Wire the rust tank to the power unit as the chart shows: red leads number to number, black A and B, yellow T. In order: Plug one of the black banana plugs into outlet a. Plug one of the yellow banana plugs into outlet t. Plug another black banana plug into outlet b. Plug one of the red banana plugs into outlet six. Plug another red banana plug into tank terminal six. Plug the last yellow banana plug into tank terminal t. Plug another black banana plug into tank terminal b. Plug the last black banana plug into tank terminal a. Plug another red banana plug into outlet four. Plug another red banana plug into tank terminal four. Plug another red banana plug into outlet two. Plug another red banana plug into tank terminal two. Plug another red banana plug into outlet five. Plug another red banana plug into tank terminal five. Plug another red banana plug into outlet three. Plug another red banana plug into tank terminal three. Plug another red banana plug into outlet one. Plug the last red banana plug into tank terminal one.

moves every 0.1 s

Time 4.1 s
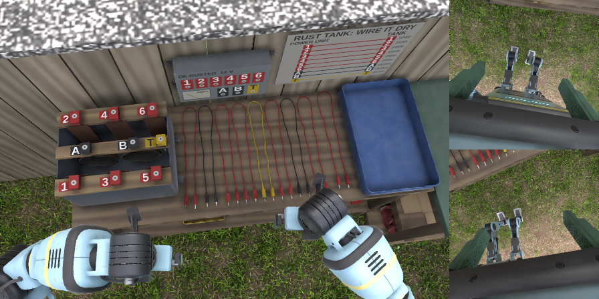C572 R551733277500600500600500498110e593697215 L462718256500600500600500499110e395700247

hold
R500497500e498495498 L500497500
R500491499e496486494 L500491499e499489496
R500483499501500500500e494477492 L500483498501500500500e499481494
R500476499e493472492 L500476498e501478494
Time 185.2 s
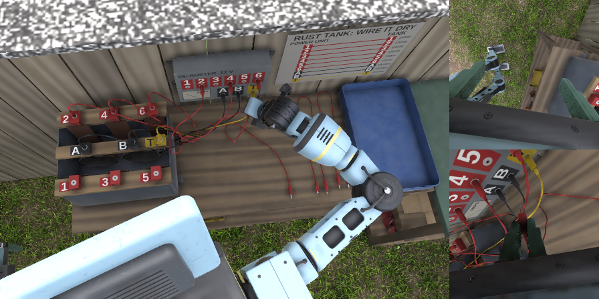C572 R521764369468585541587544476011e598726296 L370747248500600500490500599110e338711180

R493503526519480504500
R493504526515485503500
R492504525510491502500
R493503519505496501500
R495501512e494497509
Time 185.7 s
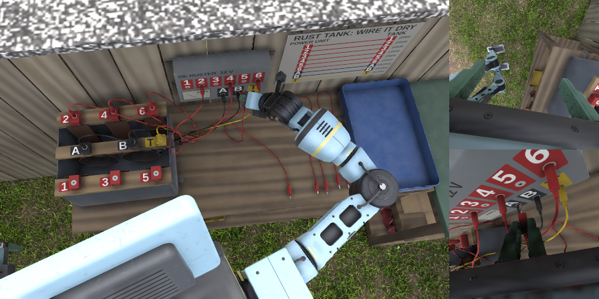C572 R517766382453573550586550509011e597728298 L370747248500600500490500599110e338711180

R497500507500500500500
hold
hold
hold
hold
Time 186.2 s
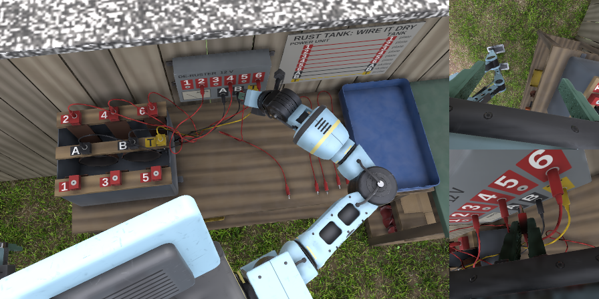C572 R516765383453573550586550509011e595727299 L370747248500600500490500599110e338712180

hold
hold
hold
hold
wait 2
R501500502
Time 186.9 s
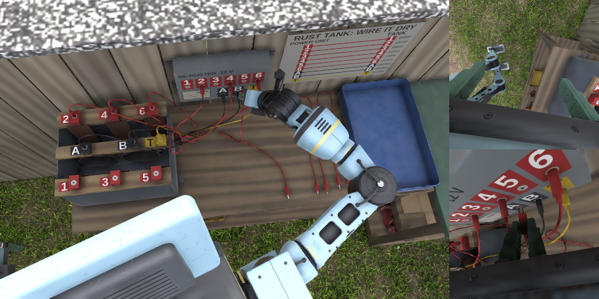C572 R516765383453573550586550509011e595727299 L370747248500600500490500599110e338712180

R502500504
R502499505
R503499505
R503499505501499500500
R502499504
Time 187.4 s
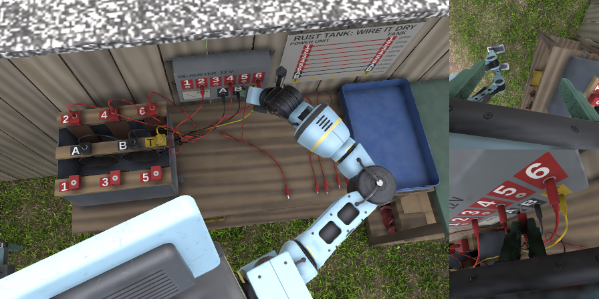C572 R518765386453573550586550509011e595727300 L370747248500600500490500599110e338712180

R502499505
R502500505
R501500505
R500500506
R500500506
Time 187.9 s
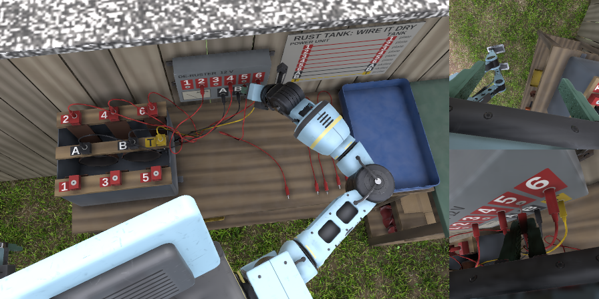C572 R518765388452572550586550510011e594727301 L370747248500600500490500599110e338712180

R500500505
R499500506
R499499508
R499499508
R499499508
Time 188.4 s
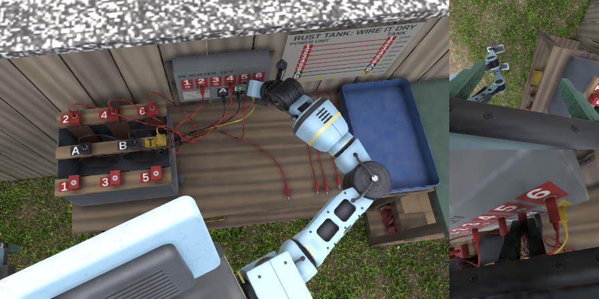C572 R518765391453573549586550509011e592727303 L370747247500600500490500599110e338712180

R499499508
R499499510
R499499512
R499499513
R499499512
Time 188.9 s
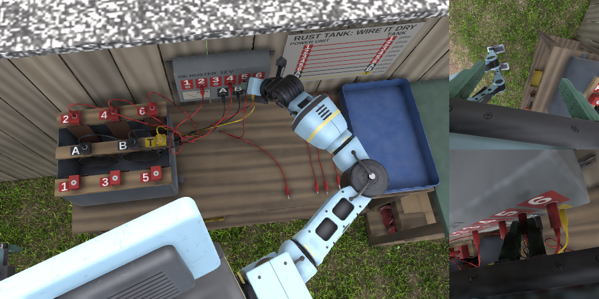C572 R518765393452574548586550510011e591727304 L370747247500600501490499599110e338712180

R499499512
hold
R500502502500500500500
hold
hold
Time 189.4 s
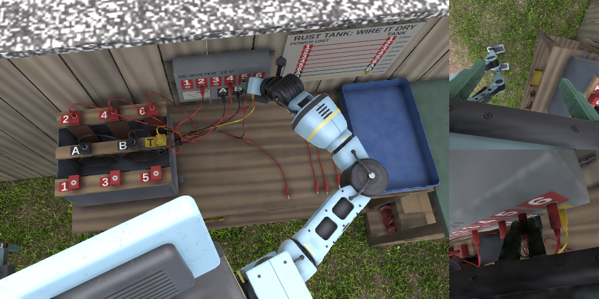C572 R518765393452574547586549510011e591727305 L370747248500600500490500599110e338712180

R499501503
hold
hold
R500501501
R500501499
hold
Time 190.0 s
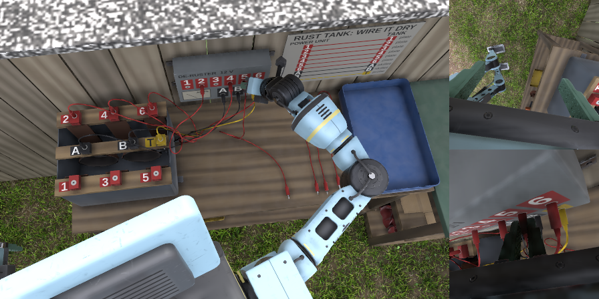C572 R518766393452574547586549510011e591727304 L370747248500600500490500599110e338712180

hold
hold
R500501499499500500511
hold
R500500499500500500500
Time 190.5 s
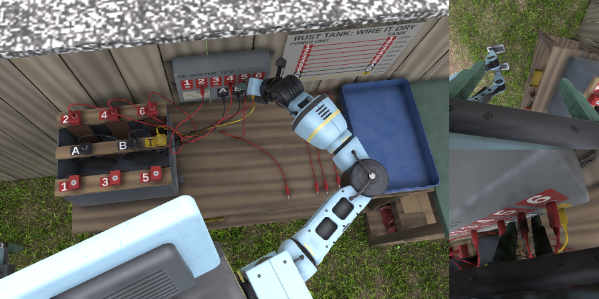C572 R518766392452574547586550509022e591727304 L370747248500600500490500599110e338712180

hold
R501498498
R504495495
R507489491499501500500
R510484486497503499500
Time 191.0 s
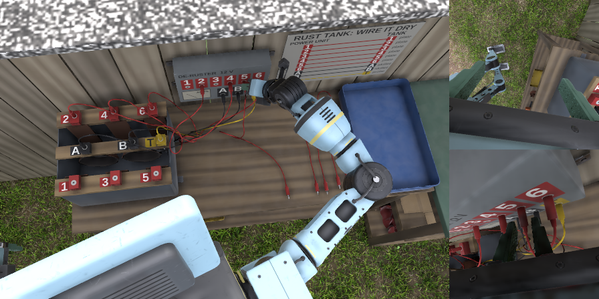C572 R520763389453575547587550508022e593727302 L370747248500600500490500599110e338712180

R512482483492508498500
R512483482486514497500
R512485483482520497500
R512489482481523496500
R513494481481525494500
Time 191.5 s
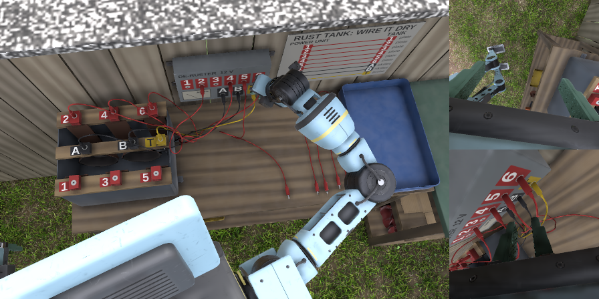C572 R527755379472589536585541466022e593724302 L370747248500600500490500599110e338712180

R513498480482526494500
R514503480484527494500
R514506479486528494500
R515510478488528493500e499497502
R516513478489529493500e500498500
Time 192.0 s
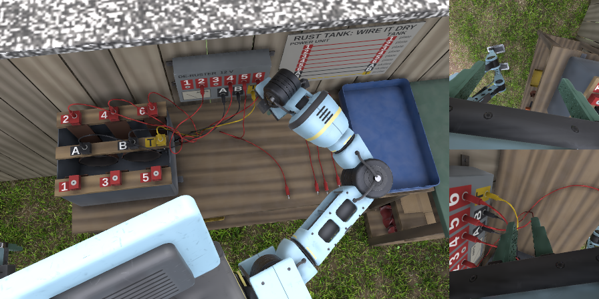C572 R535758368497598519557517420022e591722304 L370747248500600500490500599110e338712180

R516515477490530494500e503500498
R516518476491530494500
R516521477492530494500
R515523477493530494500
R515525477493530495500
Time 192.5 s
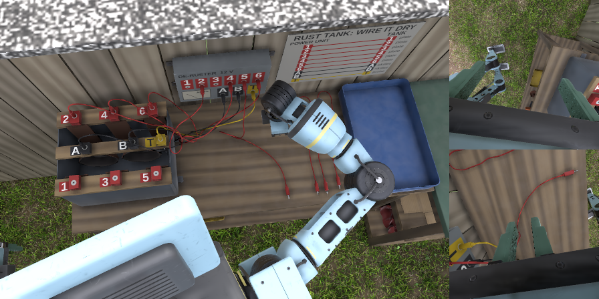C572 R544769355513599501504500400022e593724302 L370747248500600500490500599110e338712180

R515527476494530495500
R515528476494530494500
R515530477494531494500
R514531478494530495500
R513533478494530495500
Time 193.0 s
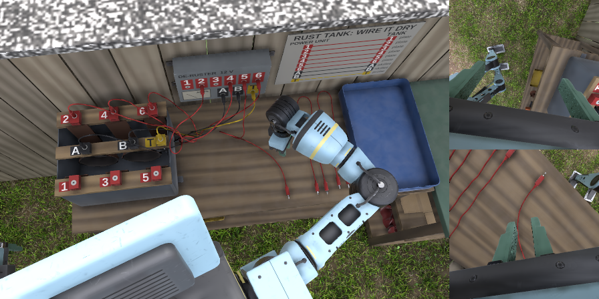C572 R552786342517596480448491415022e596728298 L370747248500600500490500599110e338712180

R512534479494530494500
R512535480494530494500
R511535480493530494500
R509535481492529493500
R507535484492528492500
